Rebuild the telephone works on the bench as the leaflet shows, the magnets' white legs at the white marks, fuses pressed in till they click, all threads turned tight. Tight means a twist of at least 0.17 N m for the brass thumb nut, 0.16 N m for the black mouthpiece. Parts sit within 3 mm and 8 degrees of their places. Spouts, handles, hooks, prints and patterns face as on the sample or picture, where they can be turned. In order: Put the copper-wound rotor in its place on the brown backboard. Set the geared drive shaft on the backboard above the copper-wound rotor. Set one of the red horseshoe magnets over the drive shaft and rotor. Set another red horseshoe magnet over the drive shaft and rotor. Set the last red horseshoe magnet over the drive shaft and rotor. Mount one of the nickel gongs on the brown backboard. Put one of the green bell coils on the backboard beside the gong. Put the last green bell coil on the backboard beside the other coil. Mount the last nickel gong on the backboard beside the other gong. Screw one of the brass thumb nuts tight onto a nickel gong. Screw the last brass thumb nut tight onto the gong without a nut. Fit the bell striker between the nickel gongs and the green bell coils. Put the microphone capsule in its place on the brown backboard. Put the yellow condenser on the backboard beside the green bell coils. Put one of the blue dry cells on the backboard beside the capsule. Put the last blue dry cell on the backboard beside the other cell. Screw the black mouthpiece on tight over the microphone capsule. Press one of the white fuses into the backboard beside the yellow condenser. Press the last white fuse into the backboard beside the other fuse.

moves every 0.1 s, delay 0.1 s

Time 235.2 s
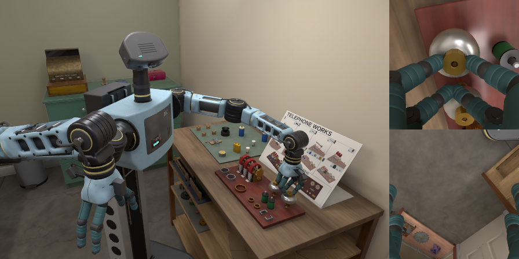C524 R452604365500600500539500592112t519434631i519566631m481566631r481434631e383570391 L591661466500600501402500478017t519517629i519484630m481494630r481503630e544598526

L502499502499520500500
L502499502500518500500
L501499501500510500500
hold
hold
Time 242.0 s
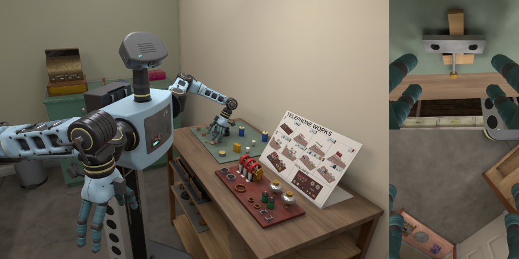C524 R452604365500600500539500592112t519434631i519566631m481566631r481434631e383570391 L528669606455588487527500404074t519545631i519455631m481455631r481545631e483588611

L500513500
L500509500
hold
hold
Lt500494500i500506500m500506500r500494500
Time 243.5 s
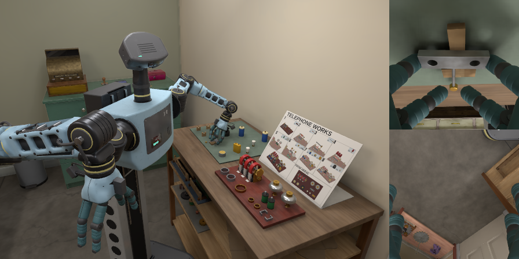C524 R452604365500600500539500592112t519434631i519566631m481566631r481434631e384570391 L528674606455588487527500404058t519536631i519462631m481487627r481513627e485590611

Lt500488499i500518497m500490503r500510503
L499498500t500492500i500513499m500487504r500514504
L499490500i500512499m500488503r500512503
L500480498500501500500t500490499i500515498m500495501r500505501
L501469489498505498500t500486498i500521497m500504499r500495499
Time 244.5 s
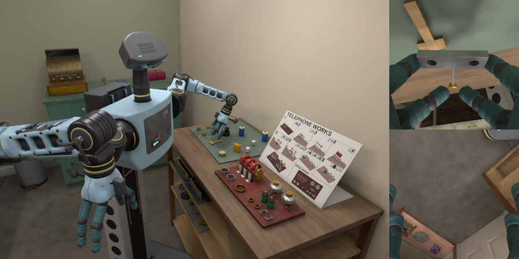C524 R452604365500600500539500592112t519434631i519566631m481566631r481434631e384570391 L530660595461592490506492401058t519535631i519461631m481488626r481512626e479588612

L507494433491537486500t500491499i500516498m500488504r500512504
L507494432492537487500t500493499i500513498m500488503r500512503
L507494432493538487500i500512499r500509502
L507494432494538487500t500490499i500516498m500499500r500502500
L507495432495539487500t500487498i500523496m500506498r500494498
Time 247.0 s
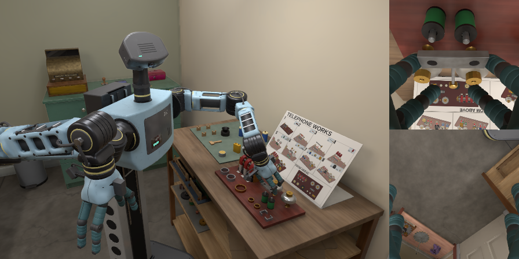C524 R452604365500600500539500592112t519434631i519566631m481566631r481434631e383570391 L576656467542589518459500591059t519537631i519461631m481476630r481525630e546593532

L500508501500501499500t500481496i500530493m500515495r500485495
Lm500512496r500488496
Lt500484497i500526495m500503499r500496499
Lt500488498i500521497m500494502r500506502
Lt500490499i500517498m500489504r500511504
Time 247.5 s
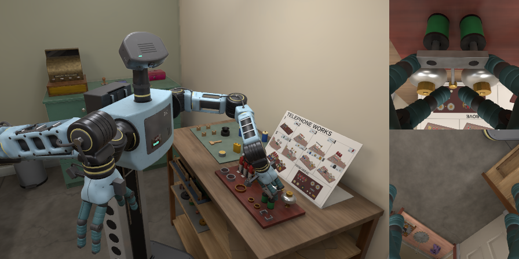C524 R452604365500600500539500592112t519434631i519566631m481566631r481434631e383570391 L577660466544588518462500592058t519535631i519461631m481489626r481512626e546594530

Lt500492499i500514498m500488503r500512503
L500499502t500493499i500512499m500490502r500510502
Lt500491500i500515499m500496501r500504501
L499499502t500488498i500520497m500503499r500497499
L499499502t500484497i500527495m500512497r500489497
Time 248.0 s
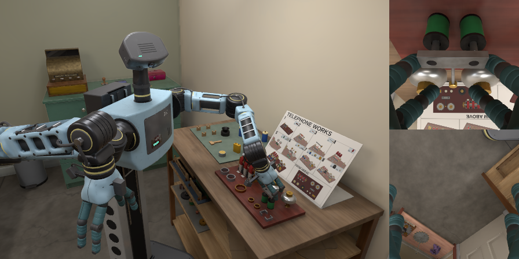C524 R452604365500600500539500592112t519434631i519566631m481566631r481434631e383570391 L577660466544588518462500592059t519536631i519461631m481476630r481525630e546594531

Lt500481496i500530493m500514495r500486495
Lt500483497i500529494m500510497r500490497
Lt500485498i500525496m500501500r500498500
L499500501500500498500t500490499i500518498m500491503r500508503
L499502502501501496500t500492499i500515498m500488503r500512503
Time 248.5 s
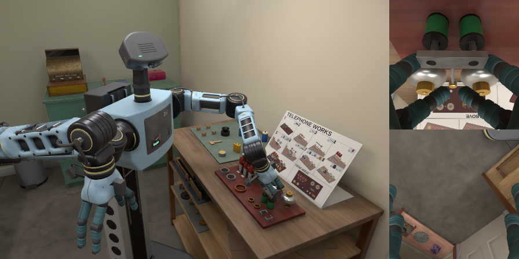C524 R452604365500600500539500592112t519434631i519566631m481566631r481434631e383570391 L577660466544588518462500592058t519535631i519461631m481488626r481513626e546594531

L498505502501501495500t500494500i500513499m500488503r500513503
L498507502i500512499m500491502
L499508501t500490499i500518498m500499500r500501500
L499508501t500485498i500524496m500509498r500491498
L499506501t500481496i500530493m500516495r500484495
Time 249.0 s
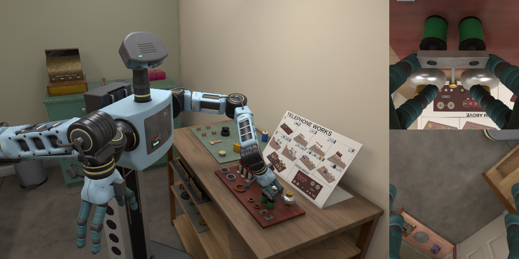C524 R452604365500600500539500592112t519434631i519566631m481566631r481434631e383570391 L577662466548586519463501593059t519536631i519461631m481475630r481526630e545595530

Li500530493
Lt500482497i500528494m500507498r500493498
Lt500486498i500523496m500497501r500503501
L500500502t500489498i500519497m500490503r500510503
Lt500492499i500515498m500488504r500513504
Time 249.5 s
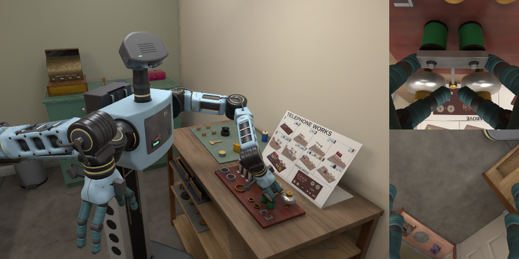C524 R452604365500600500539500592112t519434631i519566631m481566631r481434631e383570391 L576664466548586519463501593058t519535631i519461631m481488626r481512626e545596530

Lt500496499i500508499m500497501r500503501
Lt500499500i500501500m500507498r500493498
Lt500502500i500498500m500506497r500493497
Lt500504500i500496500m500502498r500498498
Lt500510500i500490500m500485502r500515502
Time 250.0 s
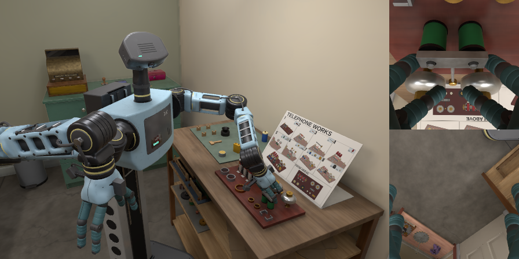C524 R452604365500600500539500592112t519434631i519566631m481566631r481434631e383570391 L577664466548586519463501593062t519537631i519459631m481485627r481516628e545596530

Lt500510500i500489500m500476504r500524504
Lt500504500i500494500m500476504r500523504
Lt500499500i500502500m500483502r500516502
Li500507500r500509501
Lt500498500m500495500r500505500
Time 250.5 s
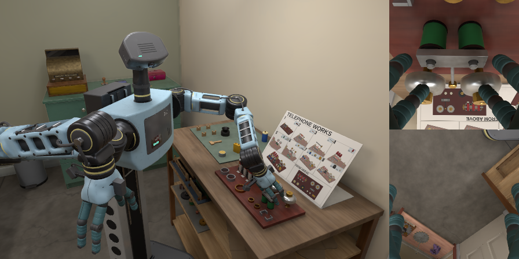C524 R452604365500600500539500592112t519434631i519566631m481566631r481434631e383570391 L577664467548586519463501593079t519545631i519451631m481462631r481538631e545596530

hold
hold
L499491501r500501500
L499482503
L497470511499498501500
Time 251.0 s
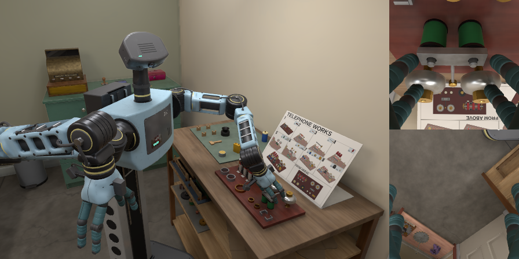C524 R452604365500600500539500592112t519434631i519566631m481566631r481434631e383570391 L577663466548586519463501593071t519543631i519457631m481458631r481542631e545596530

L493465522497496502500t500494500i500505500m500506500r500494500
L488469537495493504500t500487500i500511500m500512500r500488500
L483479550493491506500i500511500m500512500
L480490559492489507500t500490500i500511500m500510500r500490500
L479496562492488507500i500505500m500505500r500495500
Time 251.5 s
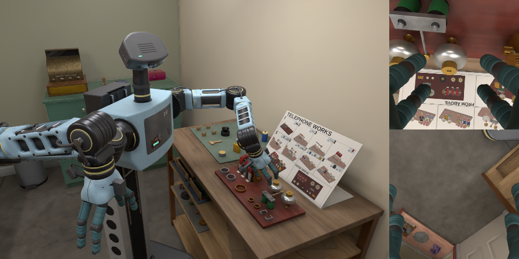C524 R452604365500600500539500592112t519434631i519566631m481566631r481434631e383570391 L572651479543589516455505589051t519532631i519466631m481467631r481533631e547590543

L478499563492487508500t500497500i500505500m500503500r500496500
L478499563493487508500t500496500i500507499m500507499r500493499
L478499563493487508500t500499500i500501500m500501500r500499500
L478500564494487508500i500501500
L478500564494487509500r500502500
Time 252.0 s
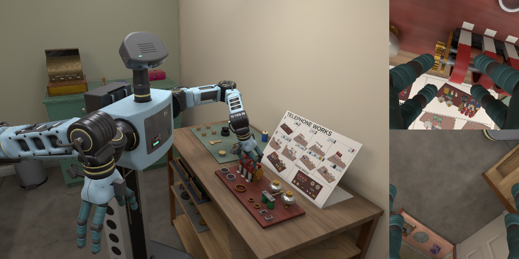C524 R452604365500600500539500592112t519434631i519566631m481566631r481434631e383570391 L561650506531594511439511579039t519527631i519472631m481473631r481527631e540590573

L478500563494486509500m500499500r500501500
L478500563495486509500
L478500563495486508500
L478501562496487509500
L478501562496487509500
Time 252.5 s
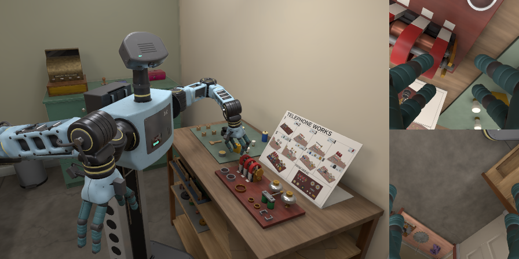C524 R452604365500600500539500592112t519434631i519566631m481566631r481434631e383570391 L551650533518598506423510564040t519528631i519472631m481472631r481528631e518592599

L479503560496487509500
L479507558496487508500e432506521
L481514554497488508500e439507514
L483521549498490507500
L486529539499492506500
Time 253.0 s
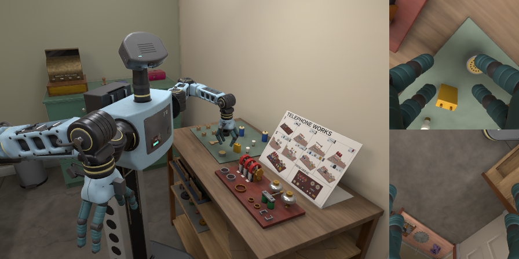C524 R452604365500600500539500592112t519434631i519566631m481566631r481434631e384570391 L541653558505600501412504548040t519528631i519472631m481472631r481528631e487594611

L489535529499494504500
L494533517500496503500
L497527508
L499516503
hold
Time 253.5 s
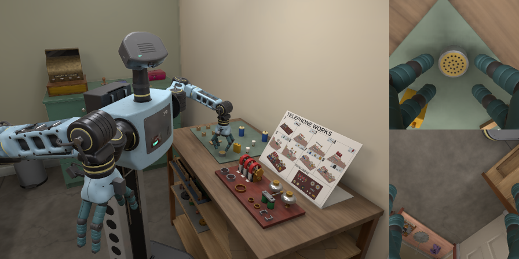C524 R452604365500600500539500592112t519434631i519566631m481566631r481434631e383570391 L537667567499600500409499541040t519528631i519472631m481472631r481528631e478594612

hold
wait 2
L500500500
L501500499
hold
L500500499
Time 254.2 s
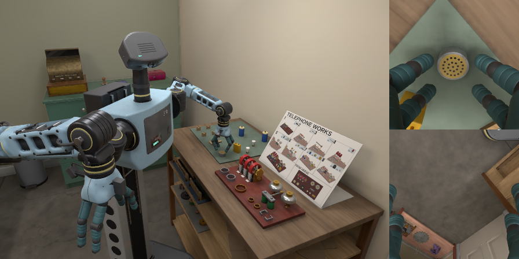C524 R452604365500600500539500592112t519434631i519566631m481566631r481434631e383570391 L537668567500600500409499541040t519528631i519472631m481472631r481528631e478593612

hold
hold
L500502500
L500505500
L500509500e500502501
L500512500e502504500
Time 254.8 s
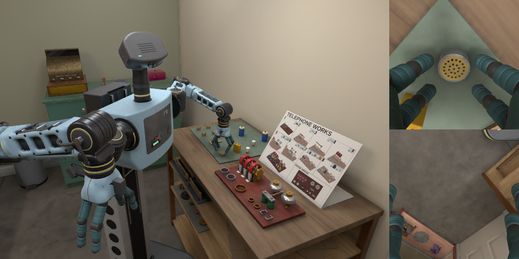C524 R452604365500600500539500592112t519434631i519566631m481566631r481434631e383570391 L537669567500600501409499541040t519528631i519472631m481472631r481528631e479593612

L499514500
L499513501
L500509500
hold
L500501500
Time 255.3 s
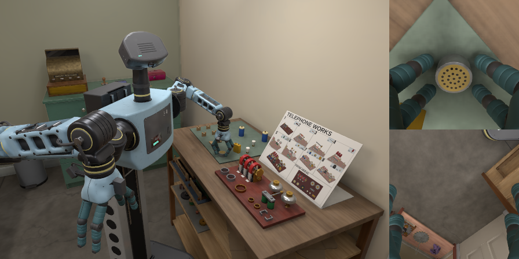C524 R452604365500600500539500592112t519434631i519566631m481566631r481434631e383570391 L537674567499600501409499541040t519528631i519472631m481472631r481528631e481594612

Lt500495500i500506500m500505500r500495500
hold
Lt500495500r500495500
Lt500495500i500506500m500505500r500495500
Lt500495500i500506500m500504500r500495500
Lt500495500i500506500m500504500r500495500
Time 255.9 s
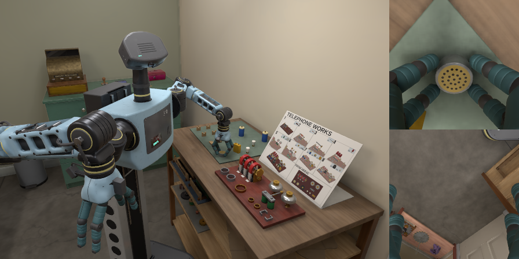C524 R452604365500600500539500592112t519434631i519566631m481566631r481434631e383570391 L537674567500600501409499541028t519522631i519478631m481477631r481523631e481594612

Lt500495500i500506500m500504500r500495500
Lt500495500i500501500m500504500r500498500
Lt500499500i500503499m500501500
Lt500497499i500508497m500506498r500493498
Lt500494497i500513495m500510496r500489496
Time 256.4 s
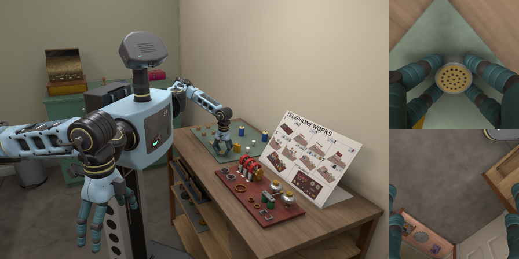C524 R452604365500600500539500592112t519434631i519566631m481566631r481434631e383570391 L537674567500600501409499541020t519517631i519481632m481480631r481519631e481594612

hold
Li500510496m500509497
hold
Li500510497
hold
L500498500
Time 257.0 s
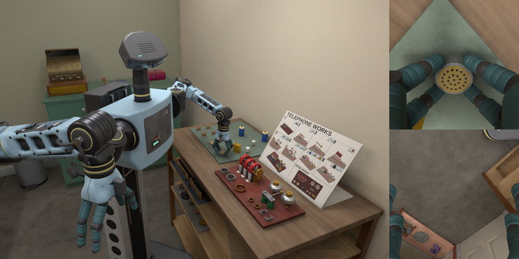C524 R452604365500600500539500592112t519434631i519566631m481566631r481434631e383570391 L537674567500600501409499541017t519516630i519483631m481482630r481518631e481594612

L500490500
L499482496t500497499i500507498m500505499r500494498
L498475483
L498474466500501500500m500506498
L498481449i500509497m500507498r500492497
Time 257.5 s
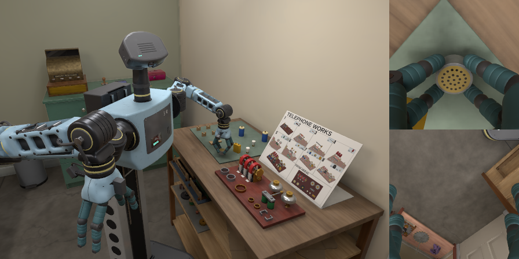C524 R452604365500600500539500592112t519434631i519566631m481566631r481434631e383570391 L537669565500600500409500541017t519516630i519483631m481481631r481518631e480594612

L498490439t499496499i500510497m500508497r500491497
L497497434500501500500t499495498i500510496m500509497
L497499432500502500500r500490497
L497499432
L498499432t500495499
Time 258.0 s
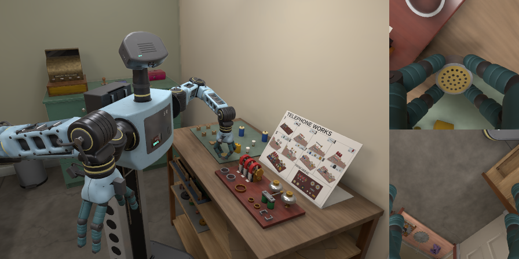C524 R452604365500600500539500592112t519434631i519566631m481566631r481434631e383570391 L537664540500600502410499543017t519517630i519484631m481482630r481518631e505594606

L500500432499501500500e566496446
L503500432499501500500
L508500434500502500500
L513500435
L520501440
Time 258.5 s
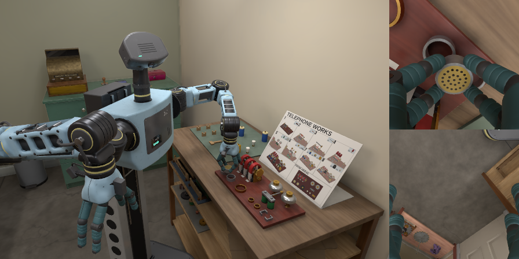C524 R453604365500600500539500592112t519434631i519566631m481566631r481434631e383570391 L539664510500600502411498545017t519517631i519484631m481482630r481518631e534593583

L525503447498501499500
L522508462
L516511476499501499500
L508509489
hold
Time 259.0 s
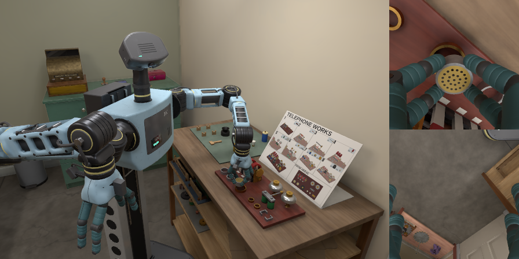C524 R452605365500600500539500592112t519434631i519566631m481566631r481434631e383570391 L548666489499600502411498546017t519517631i519484631m481482630r481518631e544594562

hold
hold
L500500502499500500500
hold
L500501502
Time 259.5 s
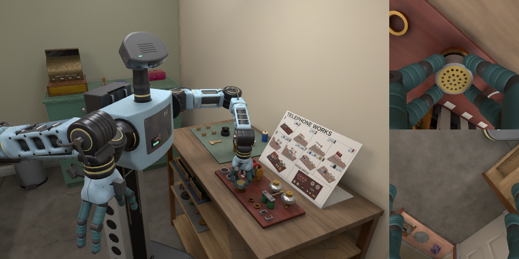C524 R452604365500600500539500592112t519434631i519566631m481566631r481434631e383570391 L549668488500600502411499546017t519517631i519484631m481482630r481518631e544595561

L500503502
L500505502499500500500
L500506502
L499506501
L499507501
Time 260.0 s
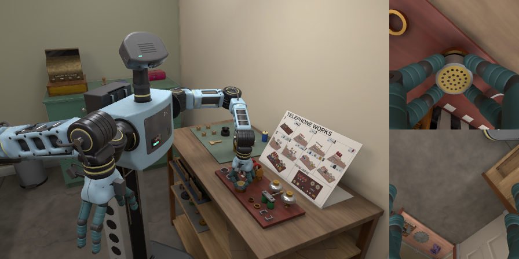C524 R452604365500600500539500592112t519434631i519566631m481566631r481434631e383570391 L550669488500600501411499546017t519517631i519484631m481482630r481518631e544596562

L499506501
hold
hold
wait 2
Lt500497499i500506499m500505499r500493498
L499500502
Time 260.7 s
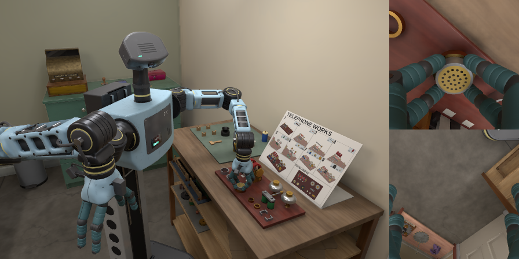C524 R452604365500600500539500592112t519434631i519566631m481566631r481434631e383570391 L549671488500600501411499546017t519517631i519484631m481482630r481518631e544597562

hold
hold
Lt499496499i500507498m500507498r500492498
Lt499495498i500509497r500491497
Lm500509497r500490497
Lt500496499i500507498m500507498r500492498
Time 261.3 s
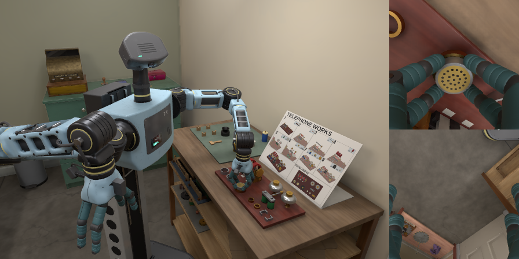C524 R452604365500600500539500592112t519434631i519566631m481566631r481434631e383570391 L549671488500600501411499546017t519517631i519483631m481481631r481518631e544596562

Lt500499499i500502499m500502499r500498499
Lt500501500i500499500m500499500r500501500
Lt500504500i500496500m500497500r500504500
Lt500505500i500494500m500495500r500505500
Lt500510500i500489500m500491500r500509500
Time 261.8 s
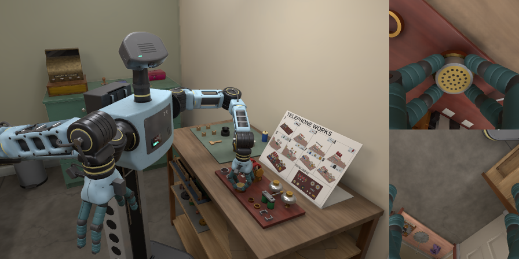C524 R452604365500600500539500592112t519434631i519566631m481566631r481434631e383570391 L549671489500600501411499546020t519518631i519482631m481480631r481520631e544597562

Lt500507500i500488500m500492500r500507500
Li500494500m500496500r500503500
Li500499500
Lm500501500
hold
hold
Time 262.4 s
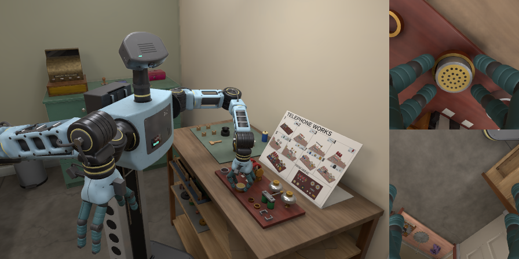C524 R452604365500600500539500592112t519434631i519566631m481566631r481434631e383570391 L549671489500600501411499546038t519527631i519473631m481473631r481527631e544597562

L499491502
L498483505500499500500
L495474516500495500500
L491472530500490500500t500496500i500504500m500504500r500497500
L486478545500485500500t500497500i500505499m500505499r500494499
L482487555500481500500i500503500m500503500r500497500
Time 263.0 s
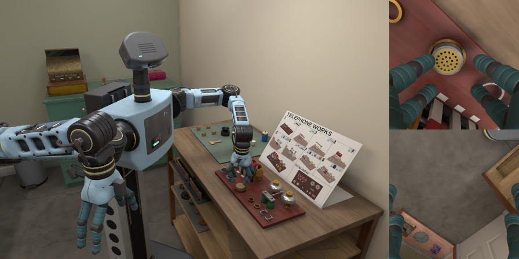C524 R452605365500600500539500592112t519434631i519566631m481566631r481434631e383570391 L548664493500600501409500542037t519526631i519474631m481473631r481526631e542594568

L481494561500479500500t500497500i500506499m500506499r500493499
L481496563500478500500t500501500i500499500m500499500r500499500
L484497564501477501500t500496499i500507498m500507498r500493498
L488497564501477501500t500501501i500498501m500498501r500503501
L494497563501477501500
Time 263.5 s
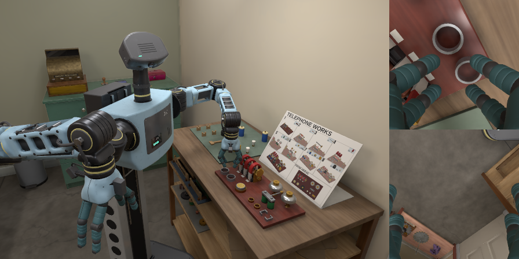C524 R452604365500600500539500592112t519434631i519566631m481566631r481434631e383570391 L539660518500600500401500512029t519523630i519478630m481478630r481520631e526593593

L499497563501477500500r500504501
L506497562501477500500
L512497562501477500500e441505523
L519497561501477500500
L524498560500477500500
